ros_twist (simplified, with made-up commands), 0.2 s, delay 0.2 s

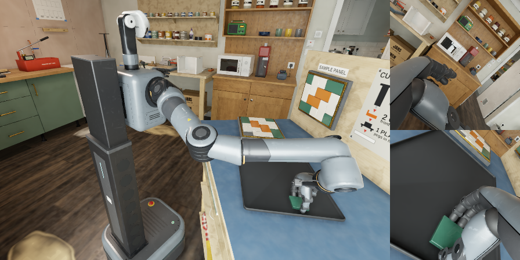R 159 -750 20, 1 -1 -100, 85 52 1, 47, tips 17 11 124, 26 74 125, 6 74 124, -13 40 64. L 493 278 251, 67 -73 -15, -74 -67 -6, 96, tips 17 13 122, 29 -106 123, 6 -107 125, -18 -107 121. Base. Camera -432 -787 509, 68 58 -45, 66 -75 2

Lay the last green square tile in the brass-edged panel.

right_twist: {linear: {x: 0.048, y: 0.044, z: 0.148}, angular: {x: -0.46, y: -0.09, z: 0.04}}
right_gripper: {position: 0.032}
right_thumb: {thumb_x: 0.000, thumb_y: 0.000, thumb_z: 0.000}
right_index: {index_x: 0.000, index_y: 0.000, index_z: 0.000}
right_middle: {middle_x: 0.000, middle_y: 0.000, middle_z: 0.000}
right_ring: {ring_x: 0.000, ring_y: 0.000, ring_z: 0.000}
left_twist: {linear: {x: 0.000, y: 0.000, z: 0.000}, angular: {x: 0.00, y: 0.00, z: 0.00}}
left_gripper: {position: 0.096}
left_thumb: {thumb_x: 0.000, thumb_y: 0.000, thumb_z: 0.000}
left_index: {index_x: 0.000, index_y: 0.000, index_z: 0.000}
left_middle: {middle_x: 0.000, middle_y: 0.000, middle_z: 0.000}
left_ring: {ring_x: 0.000, ring_y: 0.000, ring_z: 0.000}
cmd_vel: {linear: {x: 0.000, y: 0.000}, angular: {z: 0.00}}
